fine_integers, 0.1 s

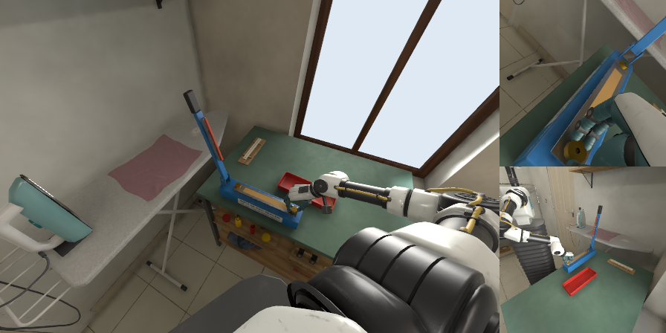R 311 -432 96, 1 -1 -100, 76 65 0, 18, tips 15 28 124, 25 62 126, 6 61 125, -10 43 56, -22 42 51. Base. Head -33 46. Camera 59 -48 792, 58 -37 -72, -54 -84 0
31062,-43163,9623,13116,28468,-44,1845,1544,2800,12387,2467,6198,12601,574,6092,12495,-1036,4301,5579,-2188,4176,5097,0,0,0,-5691,8075

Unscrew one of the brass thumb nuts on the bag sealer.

30891,-43311,9548,8223,30347,-58,392,1668,4838,11723,2151,4582,12002,553,5177,12080,-1058,4335,5556,-2147,4173,5098,0,-11,-4,-5685,8074
